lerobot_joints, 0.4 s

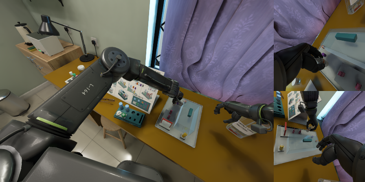R joints 92 91 -97 130 79 -51 14, 420 -301 963, 0 0 -100, 88 48 0, 31, tips 12 18 104, 20 61 105, 6 61 105, -8 34 55, -18 32 50. L joints 97 -4 -127 76 69 -28 61, 545 -134 846, 0 0 -100, -75 66 0, 15, tips 13 -26 104, 20 -54 105, 5 -54 105, -8 -35 47, -18 -35 43. Torso joints 701. Base. Head 14 49. Camera 130 16 1369, 64 17 -75, 25 -97 0
{"right_j1.pos": 92.3, "right_j2.pos": 90.9, "right_j3.pos": -96.5, "right_j4.pos": 130.1, "right_j5.pos": 78.5, "right_j6.pos": -50.5, "right_j7.pos": 13.7, "right_grip.pos": 38, "right_thumb_x.pos": 12.5, "right_thumb_y.pos": 17.6, "right_thumb_z.pos": 104.3, "right_index_x.pos": 20.3, "right_index_y.pos": 61.3, "right_index_z.pos": 105.1, "right_middle_x.pos": 5.7, "right_middle_y.pos": 60.7, "right_middle_z.pos": 105.5, "right_ring_x.pos": -8.2, "right_ring_y.pos": 33.5, "right_ring_z.pos": 55.3, "right_little_x.pos": -17.8, "right_little_y.pos": 32.4, "right_little_z.pos": 50.0, "left_j1.pos": 96.7, "left_j2.pos": -3.6, "left_j3.pos": -127.2, "left_j4.pos": 75.9, "left_j5.pos": 68.8, "left_j6.pos": -28.4, "left_j7.pos": 60.7, "left_grip.pos": 19, "left_thumb_x.pos": 12.8, "left_thumb_y.pos": -26.5, "left_thumb_z.pos": 103.7, "left_index_x.pos": 19.9, "left_index_y.pos": -54.0, "left_index_z.pos": 104.9, "left_middle_x.pos": 5.1, "left_middle_y.pos": -54.2, "left_middle_z.pos": 105.0, "left_ring_x.pos": -8.0, "left_ring_y.pos": -34.5, "left_ring_z.pos": 47.5, "left_little_x.pos": -18.2, "left_little_y.pos": -34.6, "left_little_z.pos": 42.9, "t1.pos": 701.4, "forward.pos": 0.0, "left.pos": 0.0, "turn_left.pos": 0.0, "pan.pos": 14.4, "tilt.pos": 48.6}

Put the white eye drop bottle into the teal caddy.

{"right_j1.pos": 91.8, "right_j2.pos": 91.0, "right_j3.pos": -97.0, "right_j4.pos": 129.9, "right_j5.pos": 78.1, "right_j6.pos": -49.8, "right_j7.pos": 13.6, "right_grip.pos": 37, "right_thumb_x.pos": 12.3, "right_thumb_y.pos": 17.1, "right_thumb_z.pos": 104.3, "right_index_x.pos": 20.3, "right_index_y.pos": 61.4, "right_index_z.pos": 105.1, "right_middle_x.pos": 5.7, "right_middle_y.pos": 60.8, "right_middle_z.pos": 105.5, "right_ring_x.pos": -8.2, "right_ring_y.pos": 33.5, "right_ring_z.pos": 55.3, "right_little_x.pos": -17.1, "right_little_y.pos": 32.7, "right_little_z.pos": 49.2, "left_j1.pos": 95.0, "left_j2.pos": 21.3, "left_j3.pos": -118.4, "left_j4.pos": 110.4, "left_j5.pos": 46.3, "left_j6.pos": -41.4, "left_j7.pos": 67.5, "left_grip.pos": 0, "left_thumb_x.pos": 13.7, "left_thumb_y.pos": -38.2, "left_thumb_z.pos": 99.8, "left_index_x.pos": 18.8, "left_index_y.pos": -47.5, "left_index_z.pos": 103.1, "left_middle_x.pos": 5.0, "left_middle_y.pos": -48.6, "left_middle_z.pos": 102.4, "left_ring_x.pos": -8.5, "left_ring_y.pos": -35.0, "left_ring_z.pos": 47.0, "left_little_x.pos": -18.0, "left_little_y.pos": -34.7, "left_little_z.pos": 42.7, "t1.pos": 705.4, "forward.pos": -0.1, "left.pos": 0.1, "turn_left.pos": 0.0, "pan.pos": 14.2, "tilt.pos": 48.6}
